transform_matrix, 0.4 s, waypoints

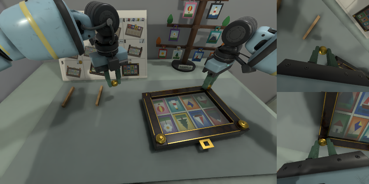R 578 -345 64, 1 0 -100, -44 90 -1, 25. L 595 46 101, 0 0 -100, 40 -92 0, 26. Base. Camera 251 -9 375, 71 -8 -70, -11 -99 0
right matrix: -0.897 -0.443 0.014 0.578 -0.443 0.897 -0.002 -0.345 -0.012 -0.008 -1.000 0.064; gripper: 0.025
left matrix: 0.915 0.403 -0.004 0.595 0.403 -0.915 0.002 0.046 -0.003 -0.003 -1.000 0.101; gripper: 0.026
base: 0.000 0.000 0.000

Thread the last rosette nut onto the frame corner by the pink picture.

right matrix: -0.897 -0.443 0.012 0.577 -0.443 0.897 -0.001 -0.345 -0.010 -0.006 -1.000 0.064; gripper: 0.020
left matrix: 0.443 0.897 -0.005 0.577 0.897 -0.443 0.000 -0.018 -0.002 -0.005 -1.000 0.101; gripper: 0.020
